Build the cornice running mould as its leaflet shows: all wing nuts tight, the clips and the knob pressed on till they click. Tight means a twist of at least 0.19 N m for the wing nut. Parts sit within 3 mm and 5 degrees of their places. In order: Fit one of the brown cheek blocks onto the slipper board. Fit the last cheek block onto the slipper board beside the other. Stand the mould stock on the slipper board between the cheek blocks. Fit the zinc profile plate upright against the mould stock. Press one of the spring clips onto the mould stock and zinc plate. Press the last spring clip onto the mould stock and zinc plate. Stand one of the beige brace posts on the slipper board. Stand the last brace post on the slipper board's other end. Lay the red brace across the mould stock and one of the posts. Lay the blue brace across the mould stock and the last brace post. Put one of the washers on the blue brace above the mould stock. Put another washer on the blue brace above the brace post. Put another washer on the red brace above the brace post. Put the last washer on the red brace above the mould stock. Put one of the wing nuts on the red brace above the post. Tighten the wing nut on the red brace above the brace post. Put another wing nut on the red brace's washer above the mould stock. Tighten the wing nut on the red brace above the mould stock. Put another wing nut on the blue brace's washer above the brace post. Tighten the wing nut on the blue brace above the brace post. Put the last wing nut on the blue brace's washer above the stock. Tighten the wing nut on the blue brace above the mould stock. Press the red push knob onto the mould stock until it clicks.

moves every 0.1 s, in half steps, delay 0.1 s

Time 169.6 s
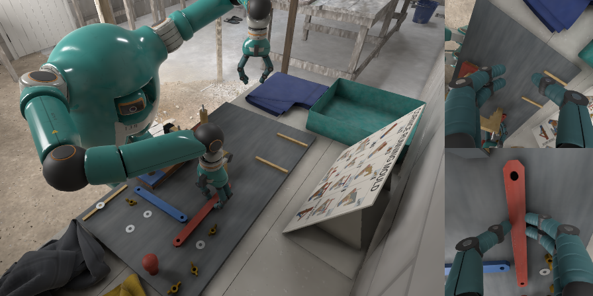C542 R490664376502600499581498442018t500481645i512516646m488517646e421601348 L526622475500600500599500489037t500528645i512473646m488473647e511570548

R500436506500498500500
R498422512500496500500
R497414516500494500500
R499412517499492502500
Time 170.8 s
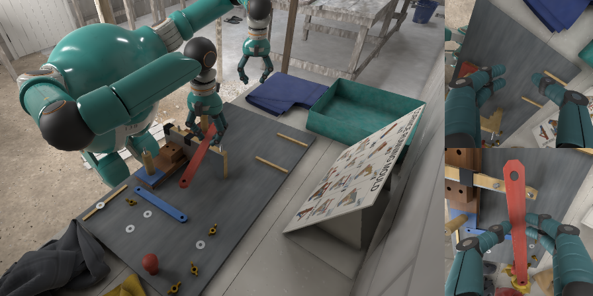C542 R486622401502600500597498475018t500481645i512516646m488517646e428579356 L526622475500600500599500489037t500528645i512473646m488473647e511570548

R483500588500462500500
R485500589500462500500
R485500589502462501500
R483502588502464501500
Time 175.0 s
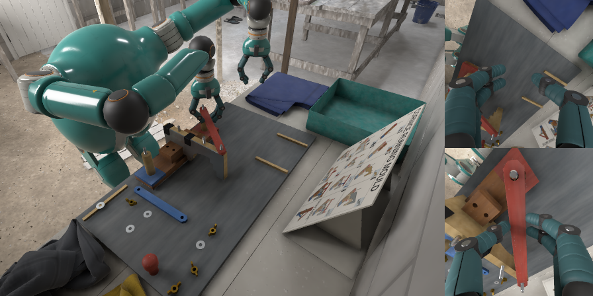C542 R484638440503600501596497529023t500478645i512519646m488519646e446587375 L526622475500600500599500489037t500528645i512473646m488473647e511570548

Rt500495500
Rt500498500
hold
hold
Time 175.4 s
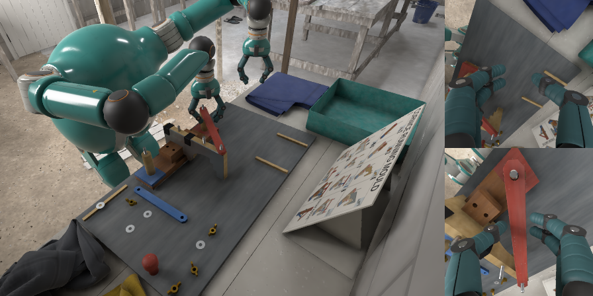C542 R484638440503600501596497529033t500474645i512525646m488524646e446587375 L526622475500600500599500489037t500528645i512473646m488473647e511570548

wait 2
R500482500 L489498483500508500500
R497462495500502500500t500499500 L476496464500520500500e510484469
R483456470500512500500 L461498444500532500500e516478450
R469460447500522500500 L450500429500540500500
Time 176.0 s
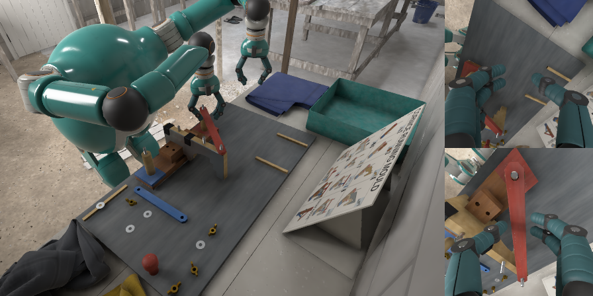C542 R484633439503600501596497527033t500474645i512525646m488524646e444583373 L522621470500600500598500479037t500528645i512473646m488473647e513567542

R458470428500530500500 L445504420500546500500
R452484418500534500500 L442504414500550500500
R447492414502536501500 L440506413500550500500
R447494414502536501500e423492430 L440506413500550500500e509482403
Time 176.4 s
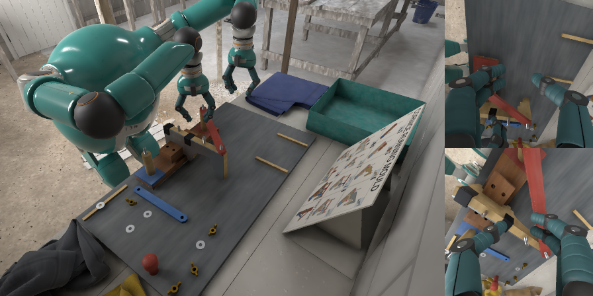C542 R474627423504600500600496504034t500473645i512525646m488524646e431582358 L510622451500600500584500446037t500528645i512473646m488473647e518564523

R450494413499536502500 L442504414500550500500
R447494414500536503500 L442502414498550499500
R447496414500536503500 L442506414498548499500
R447496414499536502500 L441506411499550502500
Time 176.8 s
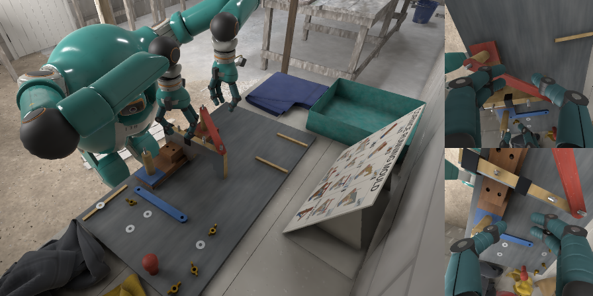C542 R462626404503600500597497477034t500473645i512525646m488524646e412581345 L497623432501600500558500418037t500528645i512473646m488473647e518562500

R450494413500536500500e402492462 L440506413499550502500e479500401
R450494413502536501500e400492470 L440506413498550499500
R447494414500536503500e397494476 L442512414498548499500
R447496414500536503500 L443522415500548500500
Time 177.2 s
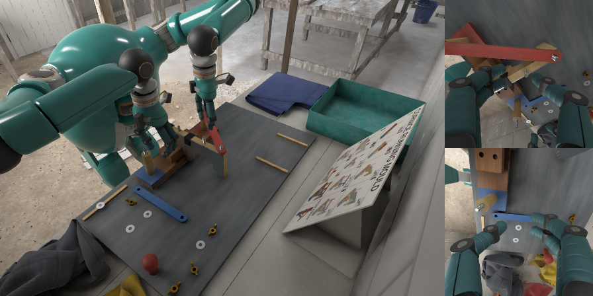C542 R451625385502600500587498451034t500473645i512525646m488524646e389579338 L483625413500600500523500403037t500528645i512473646m488473647e512563478

R449494415499536502500 L446534418499546502500
R449494415499536502500 L448546422497544500500
R448494412500536500500 L451554425498544499500
R448494412500536500500 L451556425498542499500
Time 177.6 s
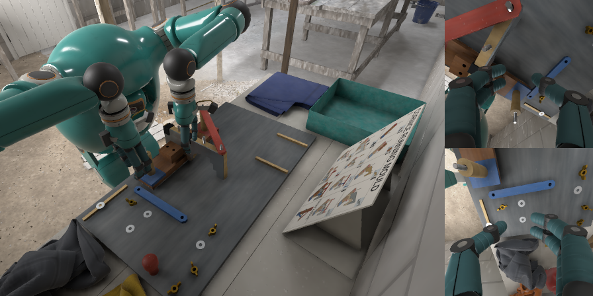C542 R439624366501600500570499429034t500473645i512525646m488524646e368579337 L471633395500600500488500401037t500528645i512473646m488473647e503571459

R447494414500538503500 L450558426497542500500
R449496415500536503500 L451556428497542500500
R452496420499534502500 L454554430498540499500
R455498426499532502500 L458552436498536499500
